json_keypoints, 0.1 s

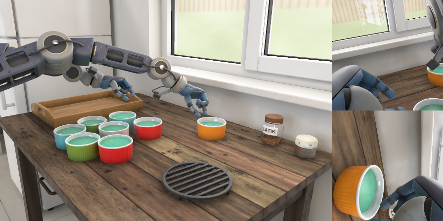R 574 -824 854, -36 -42 -83, 70 -71 6, 9, tips 13 24 104, 13 54 105, 5 37 63, -8 34 56. L 630 -557 896, -26 -67 -70, -78 57 -26, 9, tips 13 -24 105, 13 -54 105, 5 -37 62, -9 -33 56. Camera -392 -784 1159, 95 8 -29, 9 -100 0
{"right": {"points": [617.0, -772.8, 953.9, 563.5, -813.3, 853.4, 583.8, -834.0, 855.0], "thumb": [12.8, 23.8, 104.2], "index": [12.7, 54.3, 105.0], "middle": [5.1, 36.7, 62.6], "ring": [-8.4, 33.6, 55.6]}, "left": {"points": [660.3, -477.2, 980.3, 618.5, -548.8, 892.4, 640.9, -565.4, 899.9], "thumb": [12.8, -23.9, 104.7], "index": [13.2, -53.9, 105.3], "middle": [4.8, -36.7, 62.3], "ring": [-8.6, -33.3, 55.7]}}

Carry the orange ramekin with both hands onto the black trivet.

{"right": {"points": [618.1, -773.1, 934.9, 563.1, -813.0, 834.9, 583.5, -834.1, 836.4], "index": [13.3, 54.5, 105.2], "middle": [5.0, 36.5, 62.8], "ring": [-8.2, 33.7, 55.9]}, "left": {"points": [660.3, -477.1, 980.4, 618.3, -548.6, 892.4, 641.2, -565.5, 900.1], "thumb": [12.8, -23.3, 104.8], "index": [13.1, -54.4, 105.3], "middle": [4.9, -36.7, 62.5], "ring": [-8.6, -33.2, 55.7]}}
